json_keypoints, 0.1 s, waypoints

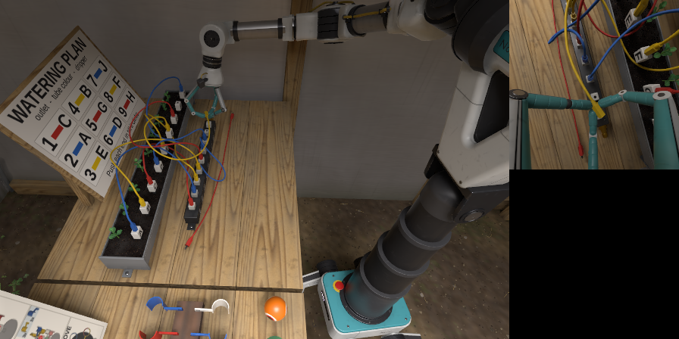R 544 -505 90, 18 21 -96, 61 -79 -6, 8, tips 0 -9 165, 11 8 168, -8 3 165. Base. Camera 473 331 786, -8 -65 -76, -99 11 1
{"arm": {"points": [522.6, -531.0, 205.0, 535.8, -494.0, 90.7, 553.0, -516.6, 88.9], "thumb": [0.0, -9.4, 164.9], "index": [11.3, 7.8, 168.2], "middle": [-8.4, 2.7, 164.7]}, "base": [0.0, 0.0, 0.000]}

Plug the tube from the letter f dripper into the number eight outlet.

{"arm": {"points": [502.7, -540.3, 209.3, 544.0, -495.8, 105.3, 552.3, -514.3, 102.7], "thumb": [0.0, -5.3, 163.1], "index": [0.3, -0.3, 161.8], "middle": [-1.0, 1.2, 162.0]}, "base": [-0.1, 0.4, 0.000]}
